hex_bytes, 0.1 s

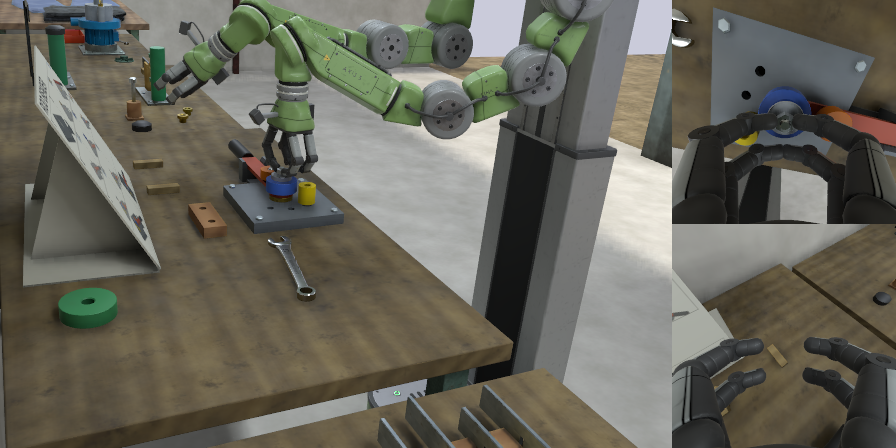R -333 364 1505, -72 67 18, 24 0 97, 39, tips 19 -27 130, 18 28 130, -18 27 130, -18 -28 130. L -62 462 1314, 0 100 0, -61 0 80, 12, tips 19 15 131, 18 -14 130, -18 -6 130, -18 5 130. Base. Camera 1424, 3 39 92, 100 -7 0

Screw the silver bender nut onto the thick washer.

800800800800800800B1B800800800800800800800800800800800800800800800800800800FFF8008008008007EF80D8007F480D800801810800800800
